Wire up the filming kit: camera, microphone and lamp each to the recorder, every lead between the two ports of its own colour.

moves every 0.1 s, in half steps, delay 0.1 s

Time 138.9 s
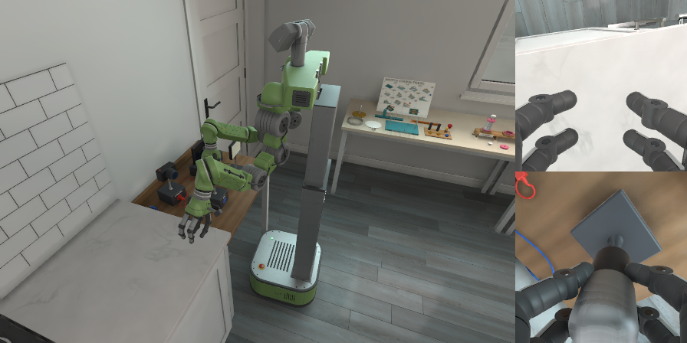C537 R441731548497598480584513553023t520488645i518527646m482521646r482489644e509692594 L443701422475591466455458421040t518528646i518472646m482472647r482528647e496690492

hold
hold
R505504503t499517491i500472489m500473488r500525487 L510490488497500501500
Rt500499500i500499500m500499500r500501500 L516484470496500500500
R506500506i500501500m500501500r500499500 L520480456493500500500
Rt500499500i500501500 L521478447490498501500
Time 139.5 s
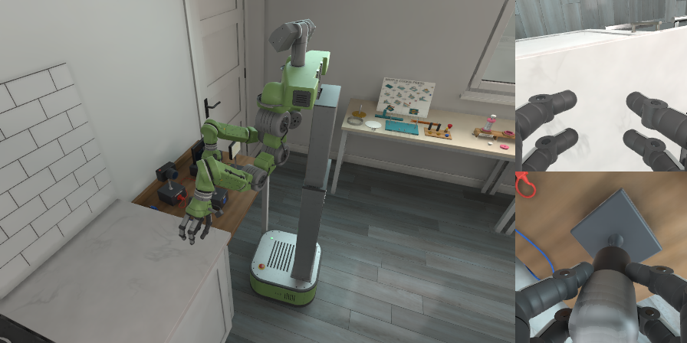C537 R441731547496598480583514553025t520486645i518528646m482522646r482488645e509693594 L444700419475590465455457421040t518528646i518472646m482472647r482528647e496690491

Rt500499499i500501499m500500499r500500499 L523476444488498500500
R506502506t500499499i500502499m500501499r500499499 L525474442488498500500
Rt499488500i500508500m500507499r500486500 L523474444488498500500
R505502508t498480501i500514501m500514500r500477501 L523474444490498501500
R506498506t499479502i500516501m500520500r500472501 L526474443490498501500
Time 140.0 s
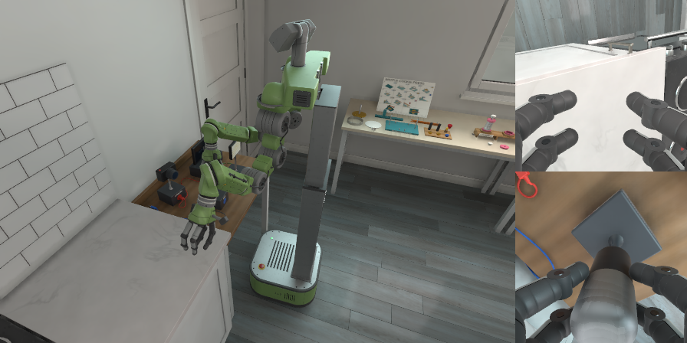C537 R441730547496598480583514553035t520481645i518532646m482527646r482483645e509692594 L450694403476587457456450425040t518528646i518472646m482472647r482528647e496687483

R505488503t499487501i500510500m500512500r500484501 L523476444490498501500
R506478502i500503500m500503500r500494500 L520482453491498499500
R504468500i500498500m500497500 L516486467493500500500
R503458502i500496500r500501500 L510490485
R502452504i500496500
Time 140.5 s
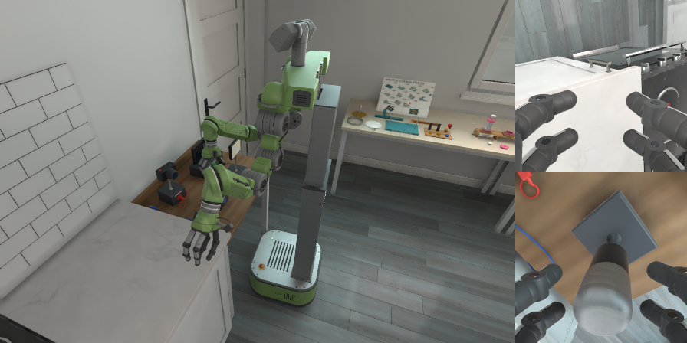C537 R441725548497598481584513553069t518461647i518546647m482542646r482460646e508690594 L455689389476584450457445428040t518528646i518472646m482472647r482528647e496684475

R501452506497502501500i500496500
R499452509494508506500i500497500
R491452522488522516500
R481450538483538527500
R477466544488552523500i500499500
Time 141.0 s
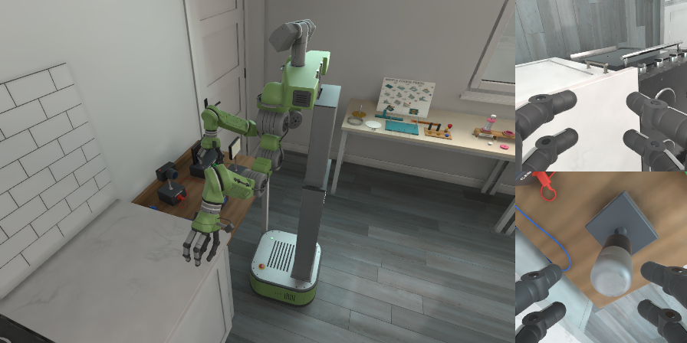C537 R440712550489596476587521546064t518460647i518541647m482540646r482460646e509687595 L455689388476583450457444429040t518528646i518472646m482472647r482528647e496684475

R472484544496560514500
R467500538503564499500
R465508533509566486500
R465514533508566479500
R469518535506564480500
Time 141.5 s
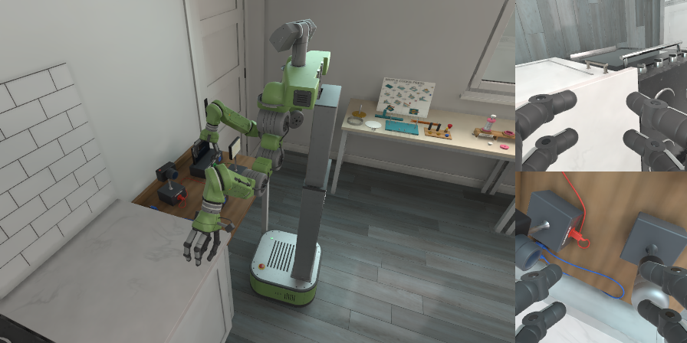C537 R431709561471595487596528493064t518460647i518540647m482540646r482460646e508690597 L455689388476583450457444429040t518528646i518472646m482472647r482528647e496684475

R471518539506564480500
R473516540503564481500
R472516541501564479500e451462500 Le499502497
R476516539499560478500
R481512530497548482500
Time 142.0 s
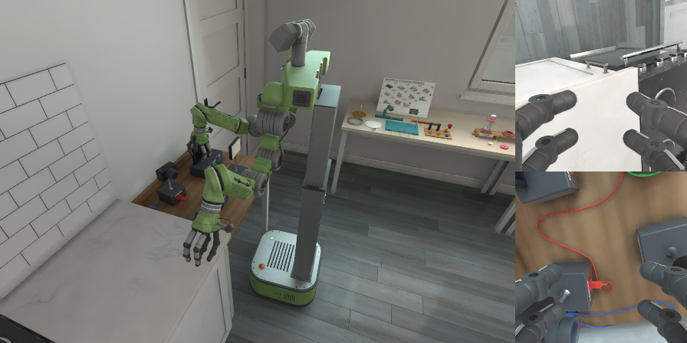C537 R422714571489599504578511439064t518460647i518540647m482540646r482460646e496682595 L455689388476583450457444429040t518528646i518472646m482472647r482528647e496684475

R489508521496534488500
R497500512497518493500
R501498506
hold
hold
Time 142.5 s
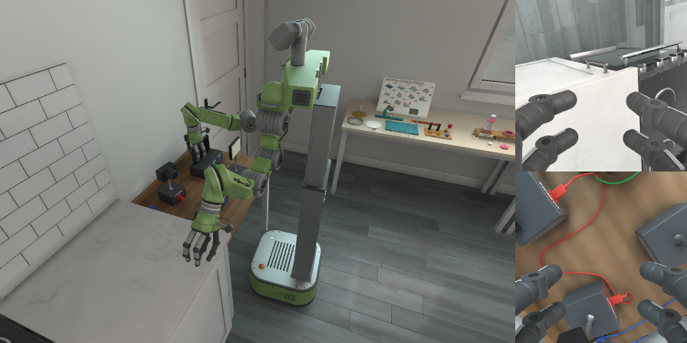C537 R419716576501600503559502419064t518460647i518540647m482540646r482460646e489677596 L455689388476583450457444429040t518528646i518472646m482472647r482528647e496684475

hold
B501501506
B504504517
B507507529
B509510540
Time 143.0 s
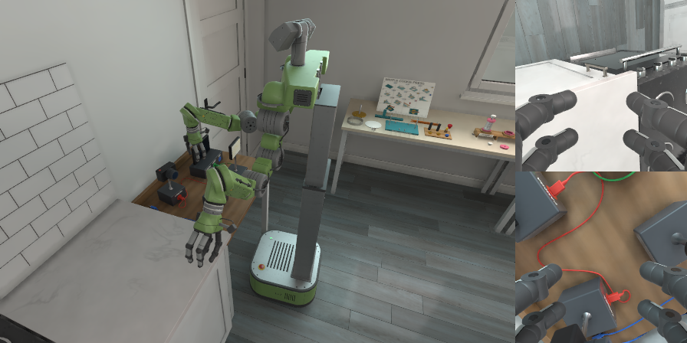C537 R418716573501600503561502421064t518460647i518540647m482540646r482460646e487677594 L458688386477583449459444428040t518528646i518472646m482472647r482528647e497684473

B511512550
B513515560
B515516566
B516518572
B516518575
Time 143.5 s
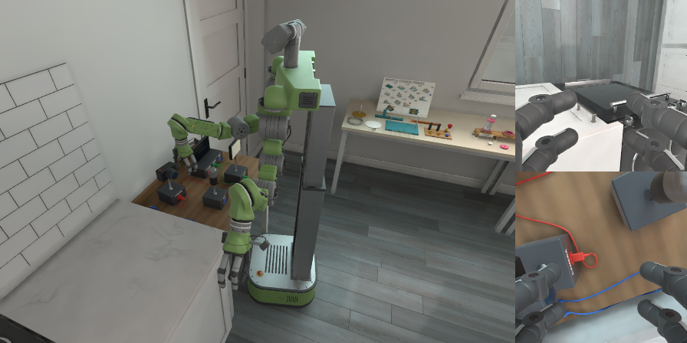C537 R410716541500600503576502435064t518460647i518540647m482540646r482460646e474677576 L487689366488583446474444421040t518528646i518472646m482472647r482528647e508684459

B516519576
B517519577
B516519575
B515517570
B514516564
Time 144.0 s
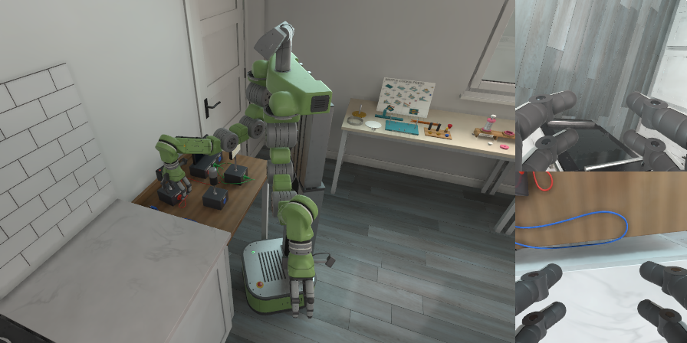C537 R410716493499600503591502459064t518460647i518540647m482540646r482460646e462677545 L534689348504583444497444417040t518528646i518472646m482472647r482528647e527684443

B513514557
B511511548
B508508537
B505506525
B503504513
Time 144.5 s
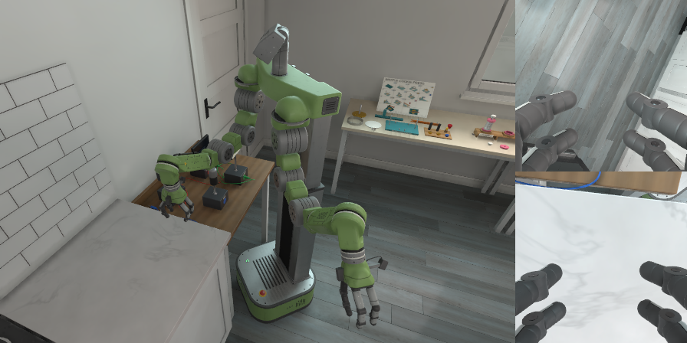C537 R419716461498600503598502478064t518460647i518540647m482540646r482460646e459677523 L569689343515583446514445418040t518528646i518472646m482472647r482528647e543684436

hold
hold
hold
hold
hold
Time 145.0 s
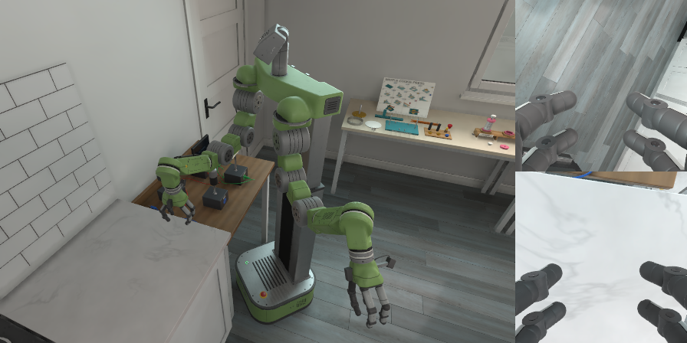C537 R420716458498600503598502480064t518460647i518540647m482540646r482460646e459677520 L573689344516583447516444418040t518528646i518472646m482472647r482528647e545684435

hold
R491498511500506500500t500506500i500494500m500494500r500505500
R478498524500514500500t500511500i500489500m500489500r500511500e491490511 Le501502498
R455498542500526500500t500512500i500488500m500488500r500512500
R433498562501538498500t500503500i500495500m500495500r500505500
